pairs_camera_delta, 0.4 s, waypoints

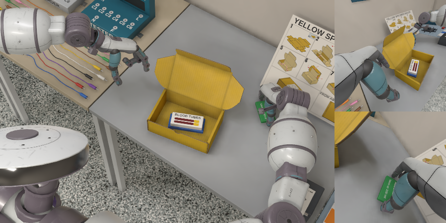R 365 -7 1744, 1 54 84, -14 -83 53, 65, tips 22 3 154, 22 122 155, 9 55 92. L -119 -130 1618, 23 76 61, -86 46 -24, 58, tips 21 -4 153, 21 -111 155, 9 -54 93. Base. Camera 1483, 0 -54 -84

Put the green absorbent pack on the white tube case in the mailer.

R: position x=+0 y=+0 z=+0 grip=-6 thumb thumb_x=+0 thumb_y=+7 thumb_z=-1 index index_x=+0 index_y=+2 index_z=+0 middle middle_x=+0 middle_y=+0 middle_z=+0 | L: position x=+0 y=+0 z=+0 grip=+1 thumb thumb_x=+0 thumb_y=+0 thumb_z=+0 middle middle_x=-1 middle_y=+0 middle_z=+0
